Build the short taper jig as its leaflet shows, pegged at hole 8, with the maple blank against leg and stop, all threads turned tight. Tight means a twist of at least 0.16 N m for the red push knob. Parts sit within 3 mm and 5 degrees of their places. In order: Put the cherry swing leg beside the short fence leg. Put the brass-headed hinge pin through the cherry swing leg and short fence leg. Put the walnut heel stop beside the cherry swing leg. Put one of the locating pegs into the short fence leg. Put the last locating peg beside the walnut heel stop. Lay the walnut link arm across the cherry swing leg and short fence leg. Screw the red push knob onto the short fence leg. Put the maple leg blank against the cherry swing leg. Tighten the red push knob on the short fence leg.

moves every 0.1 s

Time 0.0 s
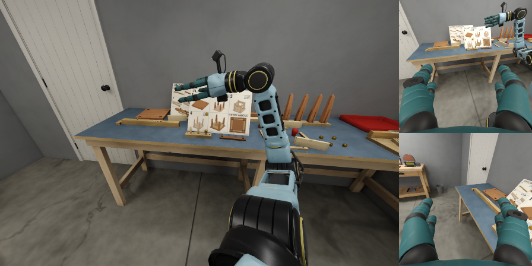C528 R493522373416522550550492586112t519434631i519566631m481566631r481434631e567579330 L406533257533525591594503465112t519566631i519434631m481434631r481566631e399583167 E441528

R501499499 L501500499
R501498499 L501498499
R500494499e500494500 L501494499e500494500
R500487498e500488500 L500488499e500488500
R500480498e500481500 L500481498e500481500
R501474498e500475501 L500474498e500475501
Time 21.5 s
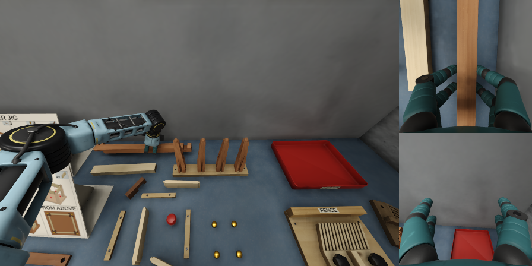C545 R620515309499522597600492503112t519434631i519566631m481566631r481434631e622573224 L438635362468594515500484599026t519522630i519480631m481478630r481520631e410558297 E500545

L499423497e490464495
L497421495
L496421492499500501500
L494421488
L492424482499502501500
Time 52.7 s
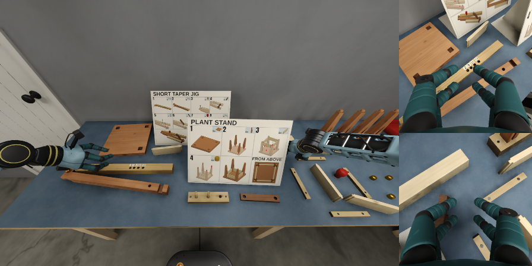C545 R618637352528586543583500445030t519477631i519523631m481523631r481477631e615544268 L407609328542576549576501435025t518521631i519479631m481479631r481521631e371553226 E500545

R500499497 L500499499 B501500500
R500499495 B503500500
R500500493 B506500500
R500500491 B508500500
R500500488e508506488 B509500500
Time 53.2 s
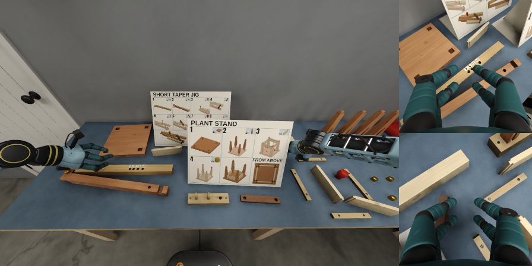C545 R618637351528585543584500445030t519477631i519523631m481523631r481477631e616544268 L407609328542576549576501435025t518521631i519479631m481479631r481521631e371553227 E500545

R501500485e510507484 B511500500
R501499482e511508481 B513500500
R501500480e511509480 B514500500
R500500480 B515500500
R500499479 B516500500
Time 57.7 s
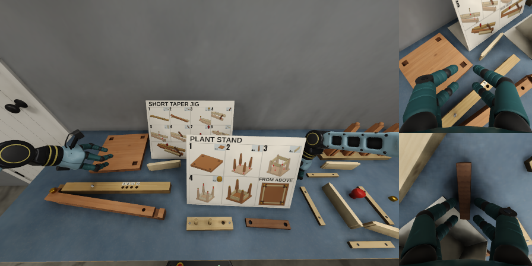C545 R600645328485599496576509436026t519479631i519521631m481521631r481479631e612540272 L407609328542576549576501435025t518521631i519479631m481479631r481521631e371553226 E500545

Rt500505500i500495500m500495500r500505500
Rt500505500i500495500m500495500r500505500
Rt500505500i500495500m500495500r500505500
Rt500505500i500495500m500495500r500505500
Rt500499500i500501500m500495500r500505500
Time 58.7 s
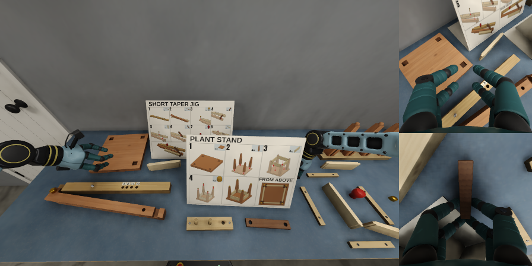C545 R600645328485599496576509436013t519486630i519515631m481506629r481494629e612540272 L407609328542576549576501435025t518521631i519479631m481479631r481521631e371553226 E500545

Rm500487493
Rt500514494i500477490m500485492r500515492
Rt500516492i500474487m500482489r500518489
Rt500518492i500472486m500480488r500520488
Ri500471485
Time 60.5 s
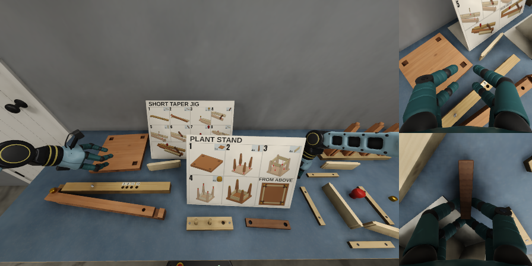C545 R600644328485599496576509436012t519487630i519515631m481505629r481495628e612540272 L407609328542576549576501435025t518521631i519479631m481479631r481521631e371553226 E500545

R512478487
R523472474
R533467462500499500500t500518491i500470483m500478486r500522486
R539464454500498500500t500521489i500467480m500475483r500525483
R539463451500495500500t500523488i500464477m500472480r500527480e521494436
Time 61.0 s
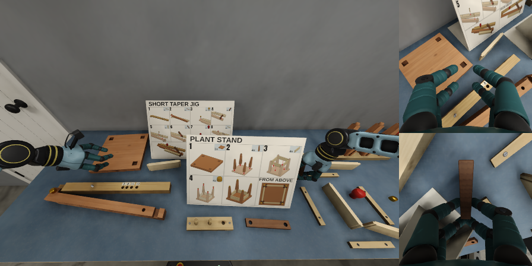C545 R610633319486599497576509436011t519487630i519515631m481505628r481495628e620537256 L407609328542576549576500435025t518521631i519479631m481479631r481521631e371553226 E500545

R535462450499492500500i500463476r500528480e510483444
R525459449499490500500t500523488e498465454
R514455448499489500500e488452457
R493454451499488500500
R472455457499488500500
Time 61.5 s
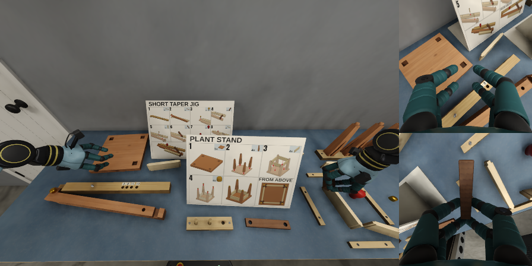C545 R618617300486599497584510446011t519487630i519515631m481505628r481495628e619524236 L407609328542576549576500435025t518521631i519479631m481479631r481521631e370553227 E500545

R453460467499487501500
R441465476499486501500
R434471483499486501500
R430475488500486501500e488484496
R428478492500486501500e492488504
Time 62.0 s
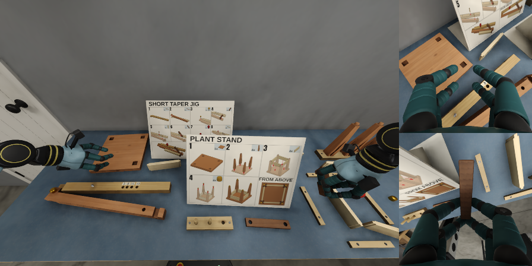C545 R596604292487599495592510462011t519487630i519515631m481505628r481495628e612512228 L407609328542576549576501435025t518521631i519479631m481479631r481521631e371553227 E500545

R427480494500486501500e494492512
R427482498500487501500e497495521
R427483501500487502500e495494530
R427484503500488502500
R426484504501490502500
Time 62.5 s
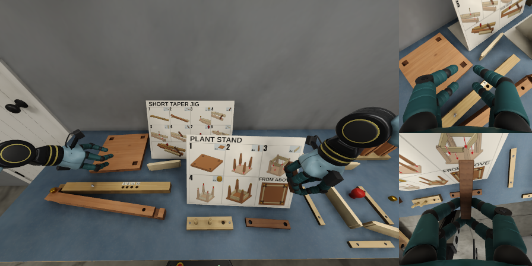C545 R568597292489599493597509479011t519487630i519515631m481505628r481495628e609508237 L407609328542576549576501435025t518521631i519479631m481479631r481521631e371553227 E500545

R425485501501492502500e483491544
R424485497e483496546
R424488494e482501549
R425491492e477503552
R426501494e470506557
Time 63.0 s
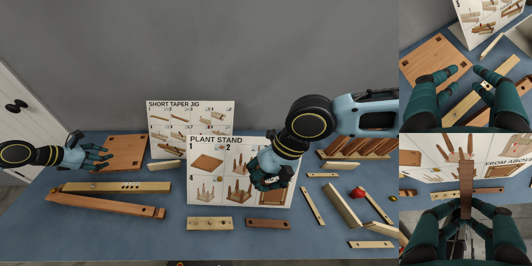C545 R540592293491599493599508486011t519487630i519515631m481505628r481495628e601505256 L407609328542576549576501435025t518521631i519479631m481479631r481521631e371553227 E500545

R430511495e466511560
R445525496e470517555
R464533497e479522545
R481528497499500503500i500463475m500472479e490520529
Re497514516
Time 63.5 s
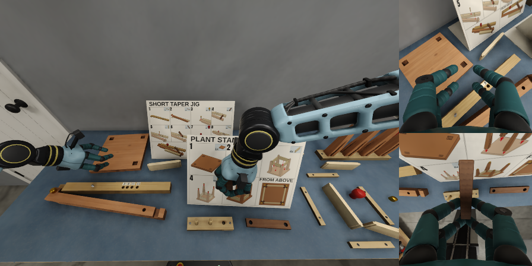C545 R520600292490599492599509486011t519487630i519515631m481505628r481495628e591510275 L407609328542576549576500435025t518521631i519479631m481479631r481521631e371553226 E500545

hold
hold
hold
hold
hold
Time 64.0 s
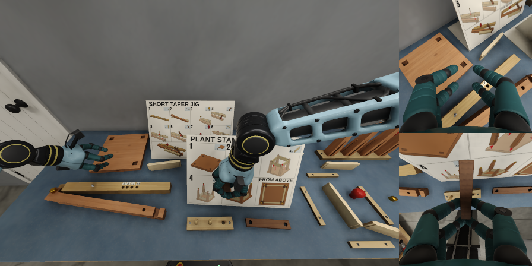C545 R519601292488599492598511486011t519487630i519515631m481505628r481495628e591512277 L407609328542576549576500435025t518521631i519479631m481479631r481521631e371553227 E500545

hold
hold
R501501498
hold
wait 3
B499502500
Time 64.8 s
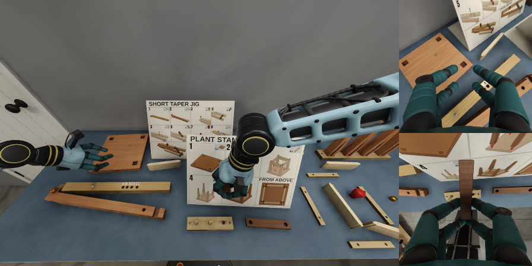C545 R519602292488599492598511486011t519487630i519515631m481505628r481495628e591512277 L407609328542576549576500435025t518521631i519479631m481479631r481521631e371553227 E500545

B495509500
R501499499 B489519500
B483530500
B478539499
B474546499
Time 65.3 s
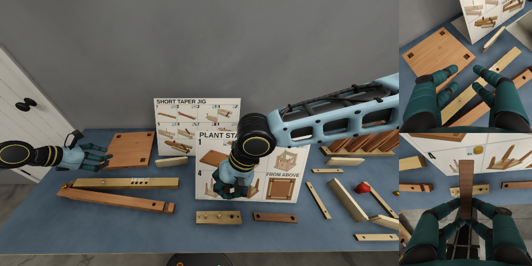C545 R519602291488599492598511486011t519487630i519515631m481505628r481495628e590511276 L407609327542576549576501435025t518521631i519479631m481479631r481521631e370553225 E500545

Rt500522489i501462474 B471551499
B469555500
B468558499
B468558499
B468556499
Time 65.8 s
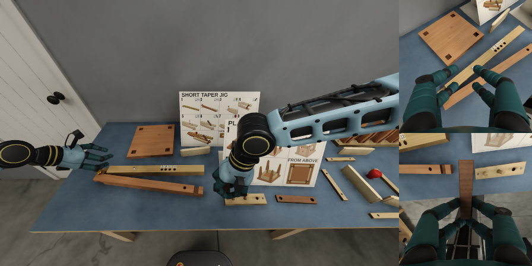C545 R519602292488599492598511486011t519487630i519515630m481505628r481495628e591512277 L407609328542576549576500435025t518521631i519479631m481479631r481521631e371553226 E500545

B470552500
B473547500
B477540500
B482532499
B488523499
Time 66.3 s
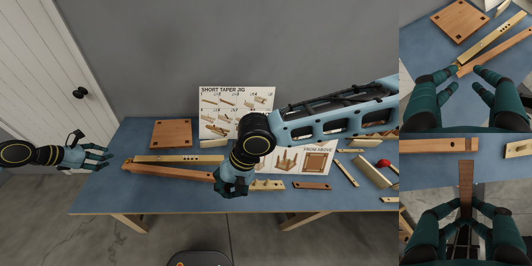C545 R520602292488599492598511486011t519487630i519515630m481505628r481495628e592512277 L408609328542576550576500435025t518521631i519479631m481479631r481521631e372553228 E500545

B494512500
hold
hold
hold
hold
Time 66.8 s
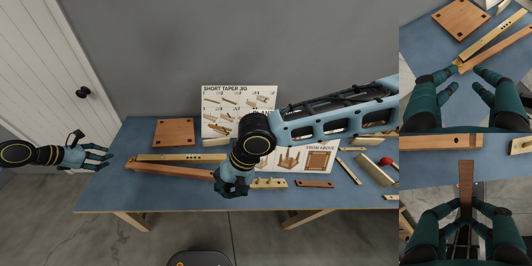C545 R519602292488599492598511486011t519487630i519515630m481505628r481495628e590512276 L407609328542576549576501435025t518521631i519479631m481479631r481521631e370553226 E500545

hold
hold
hold
hold
hold
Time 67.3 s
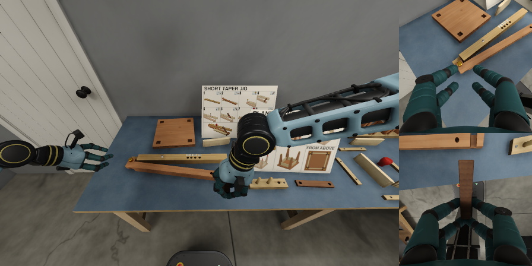C545 R519602292488599492598511486011t519487630i519515630m481505628r481495628e591512277 L407609328542576549576500435025t518521631i519479631m481479631r481521631e371553227 E500545

R503499500
R507498504500502500500
R516497510500504500500e511500492
R527494518500506500500e518500485
R539492524500508500500e524500478
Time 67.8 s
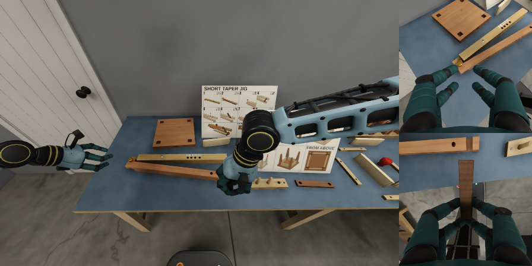C545 R523601294488599492598511483011t519487630i519515630m481505628r481495628e594512274 L407609328542576549576500435025t518521631i519479631m481479631r481521631e371553227 E500545

R550488528501511500500e528501471
R560484530501513500500e531501464
R568481529500516499500e531501459
R575479526500517499500e530502455
R580478520500519499500e528504452
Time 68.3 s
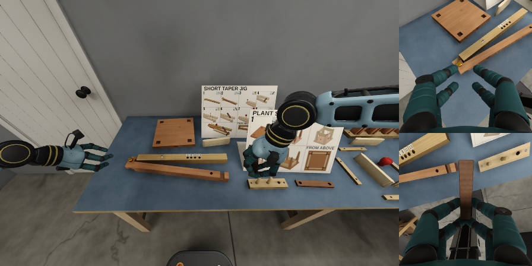C545 R545595306486599495593512466011t519487630i519515630m481505628r481495628e606513260 L407609328542576549576500435025t518521631i519479631m481479631r481521631e371553227 E500545

R583480512500519499500e526507450
R583484502500519499500e526513449
R578493493500517499500i501462473e529528451
R562504486499513498500e533549461
R540512485499507498500e533569476
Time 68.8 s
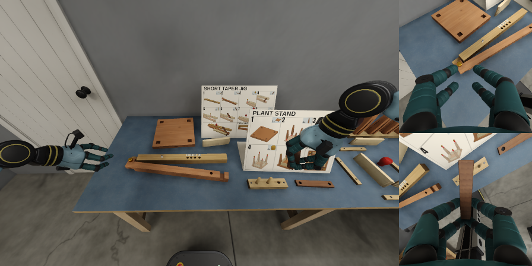C545 R576590307484599499582513445011t519487630i519514630m481505628r481495628e618522240 L407609328542576549576500435025t518521631i519479631m481479631r481521631e371553227 E500545

R521515488e528582491
R508514492499499498500e519579501
R500513494500497498500e510562505
R494513494500496498500e504541507
R490514493500494499500e501527507
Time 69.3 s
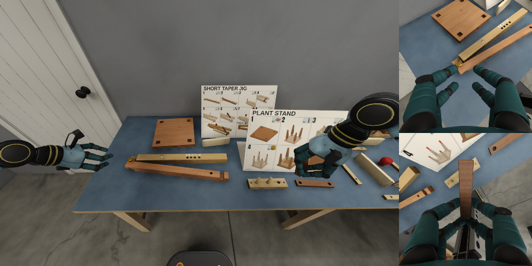C545 R580595304485599498582511444011t519487630i519514630m481505628r481495628e625547238 L407609328542576549576500435025t518521631i519479631m481479631r481521631e370553227 E500545

R485516494500491499500
R480518495500487500500e498532515
R474518496500484500500e497524520
R470517497500481500500e496509523
R467515496500478500500e496501525
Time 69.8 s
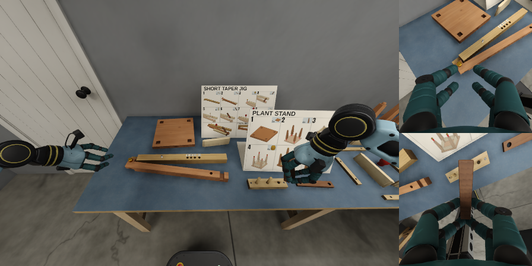C545 R572602302486599495591511459011t519487630i519514630m481505628r481495628e624558244 L407609328542576549576501435025t518521631i519479631m481479631r481521631e370553227 E500545

R467514496500476500500e495494527
R469512495500475500500e495489527
R473511495500475500500e494487525
R478510495500476500500
R484508495500477500500
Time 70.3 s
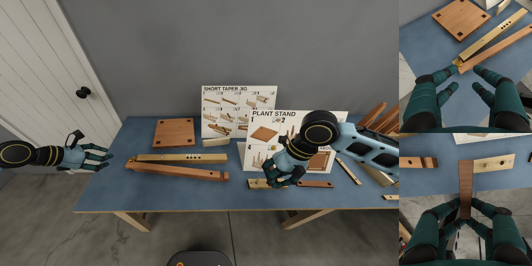C545 R560608301489599490599510491011t519487630i519514630m481505628r481495628e622556254 L407610328542576549576501435025t518521631i519479631m481479631r481521631e371553227 E500545

R489507496500479500500
R494506497501481500500
R497505498501484501500
R500503498500487501500i501462473
R502502498500490501500
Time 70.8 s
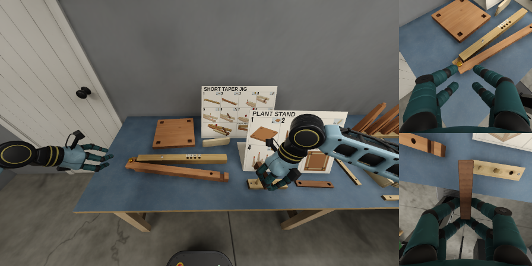C545 R558611300491599488598511516011t519487630i519514630m481505628r481495628e621556257 L407610328542576549576501435025t518521631i519479631m481479631r481521631e371553227 E500545

R502501498500493500500t500522490i501462473
R502500499i501462473
Ri501462473
Rt500522489i501462474
Ri501463474
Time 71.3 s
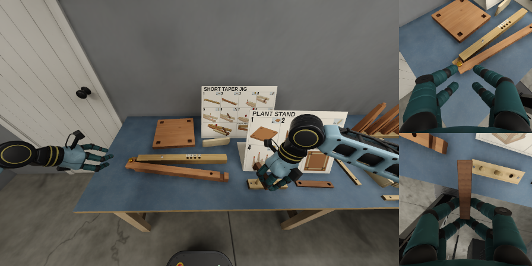C545 R558611300492599488597511522011t519486631i519514630m481505628r481495628e621556258 L407610328542576549576501435025t518521631i519479631m481479631r481521631e371553227 E500545

Ri501463474
Ri501463474
Ri501463474
R495503501500501500500i501463474
R482510505500503500500i501463474
R468517510500507500500i501463474
R455524514501511500500t499523489i501463474
R448528517501514500500i501463474
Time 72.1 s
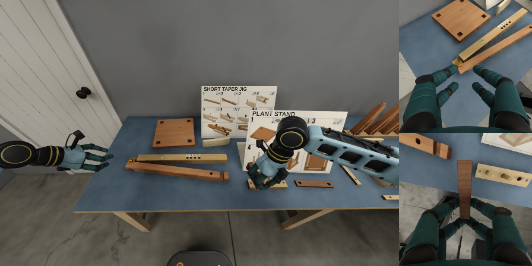C545 R550615303491599488598510516011t519486631i519514630m481505628r481495628e617559265 L407610328542576549576501435025t518521631i519479631m481479631r481521631e371553227 E500545

R444532518502516500500i501463474
R443534518502516500500i501463474
R445539517502516500500i501463474e459521539
R453542514501515500500i501463474
R464543510502513500500i501463474
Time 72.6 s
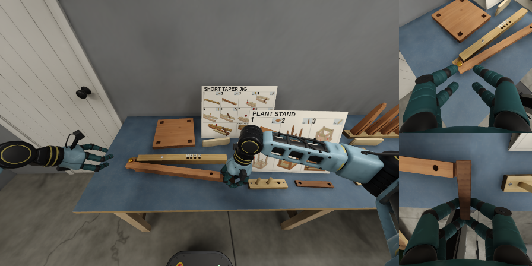C545 R529629311490599490599509495011t518486631i519514630m481505628r481495628e603567282 L407610328542576549576501435025t518521631i519479631m481479631r481521631e371553226 E500545

R477536506502510500500
R488524502
hold
hold
hold
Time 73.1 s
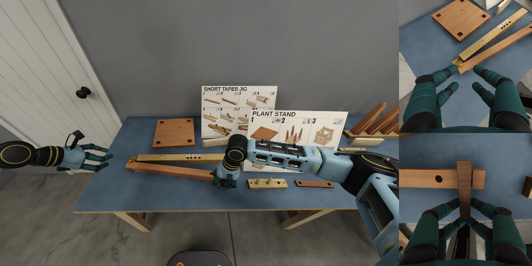C545 R523639313490599492599509487011t518486631i519514630m481505628r481495628e598572285 L407610328542576549576501435025t518521631i519479631m481479631r481521631e371553226 E500545

hold
hold
R501501500500500500500
R502503500
R502505500
R501506500
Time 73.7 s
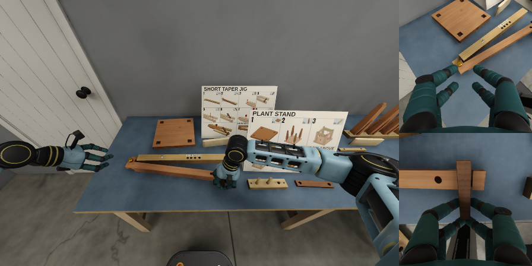C545 R524640313490599492599509487011t518486631i519514630m481505628r481495628e598572285 L407610328542576549576500435025t518521631i519479631m481479631r481521631e371553226 E500545

R501506500
R501505500
R502504499
hold
R501501499
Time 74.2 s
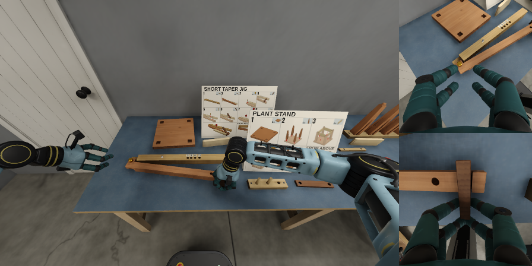C545 R524642313490599492599509487011t518486631i519514630m481505628r481495628e597573285 L407610328542576549576500435025t518521631i519479631m481479631r481521631e371553226 E500545

R500501499
hold
R499501499
hold
R501502500
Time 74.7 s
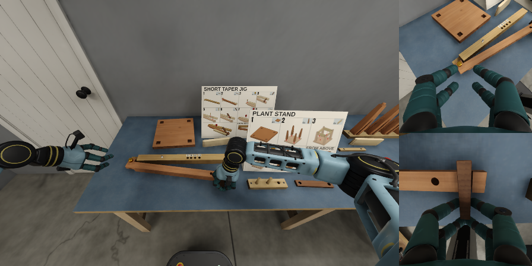C545 R524642313490599493599509486011t518486631i519514630m481505628r481495628e597573285 L407610328542576549576501435025t518521631i519479631m481479631r481521631e371553227 E500545

R501505500
R501508500
R501512500
R501514500
R501513501499500500500
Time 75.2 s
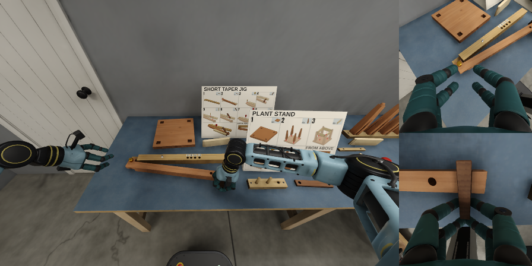C545 R524645313490599493599509486011t518486631i519513630m481505628r481495628e597575285 L407610328542576549576501435025t518521631i519479631m481479631r481521631e371553228 E500545

Rt501524488i500464475
hold
hold
hold
hold
Rt500518492i500471483m500478486r500522486
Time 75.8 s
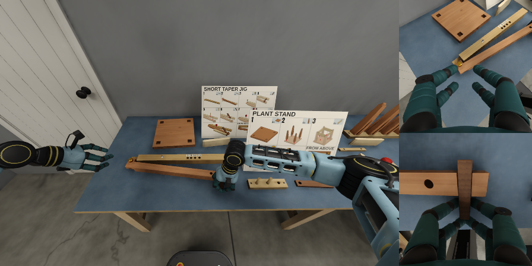C545 R524646313490599492599509486011t519486631i519513630m481505628r481495628e597575285 L407610328542576549576500435025t518521631i519479631m481479631r481521631e371553227 E500545

Rt500506498i500489496m500492496r500508496
Rt500499500i500501500m500501500r500499500
Rt500497500i500503500m500503500r500497500
Rt500495500i500505500m500504500r500495500
Rt500491499i500510500m500512501r500487501
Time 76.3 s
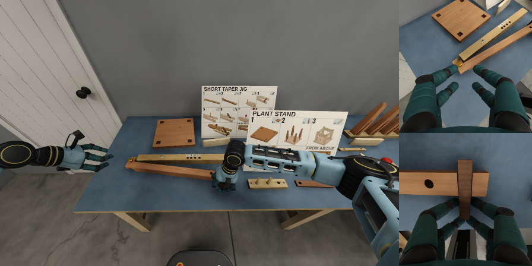C545 R524646313490599492599509486021t519481631i519518630m481509629r481491629e597575285 L407610328542576549576500435025t518521631i519479631m481479631r481521631e371553226 E500545

Rt500494500i500509501m500513502r500487502
Rt500497500i500503501m500511502r500489502
hold
Rm500504501
Rr500498500
hold
Rr500499500
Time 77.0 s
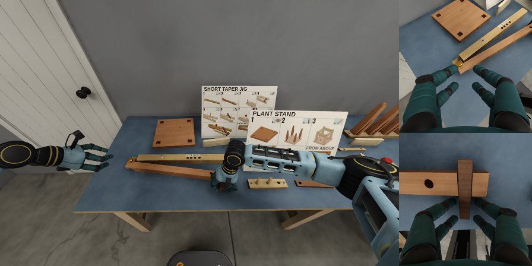C545 R524646313490599492599509486030t519476631i519523631m481523631r481477631e597575285 L407610328542576549576500435025t518521631i519479631m481479631r481521631e371553226 E500545

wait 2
R501487499
R503475499501499500500t500501500i500499500m500499500
R511464501506493499500t500505499i500492498m500491498r500507499
R522460502512485498500t500503500i500498500m500498500r500502500
R536464504518476498500t500506498i500490497m500490497r500509497e534475478
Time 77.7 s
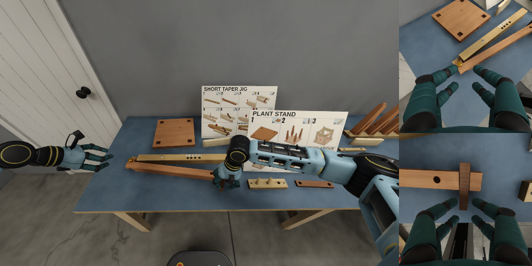C545 R526637313491600497599509493023t519480631i519519630m481518631r481481630e600571283 L407610328542576549576500435025t518521631i519479631m481479631r481521631e371553226 E500545

R546470505523470499500t500500501i500502501m500502501r500499501e544474464
R552477506525467501500t500499501m500503501r500498501e549475450
R555482506526466502500
R557485507526466505500
R558488507525466507500
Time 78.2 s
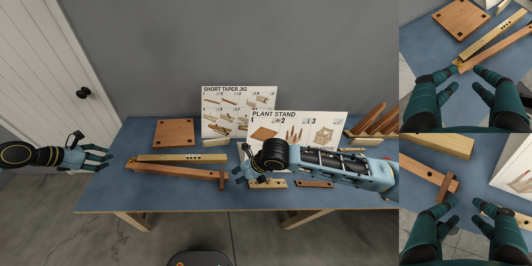C545 R545628317485596525593505537024t519480631i519520631m481520631r481480631e618562264 L407610328542576549576500435025t518521631i519479631m481479631r481521631e371553227 E500545

R554495507522470507500
R547500507518476507500
R533503505512485505500
hold
R508501501503497501500
